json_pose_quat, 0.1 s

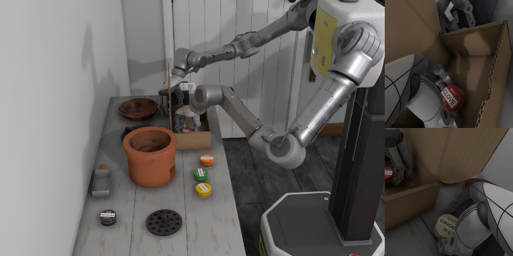R 669 -166 19, -14 23 -96, 86 51 0, 42, tips 14 20 134, 26 78 135, 7 80 135, -11 44 70. L 617 17 21, 0 0 -100, -75 66 0, 53, tips 13 -16 134, 26 -85 136, 7 -85 136, -11 -44 66. Base. Camera 656 1444 912, -3 -85 -52, -100 5 -2
{"right": {"position": [0.669, -0.166, 0.019], "rotation": [0.119, -0.490, -0.861, -0.065], "gripper": 0.042, "thumb": [0.014, 0.020, 0.134], "index": [0.026, 0.078, 0.135], "middle": [0.007, 0.080, 0.135], "ring": [-0.011, 0.044, 0.070]}, "left": {"position": [0.617, 0.017, 0.021], "rotation": [0.000, -0.410, 0.912, -0.002], "gripper": 0.053, "thumb": [0.013, -0.016, 0.134], "index": [0.026, -0.085, 0.136], "middle": [0.007, -0.085, 0.136], "ring": [-0.011, -0.044, 0.066]}, "base": [0.000, 0.000, 0.000]}

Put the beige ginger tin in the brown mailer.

{"right": {"gripper": 0.027, "thumb": [0.015, 0.038, 0.131], "index": [0.025, 0.070, 0.134], "middle": [0.007, 0.072, 0.133], "ring": [-0.011, 0.044, 0.067]}, "left": {"index": [0.025, -0.085, 0.136], "ring": [-0.011, -0.043, 0.071]}}
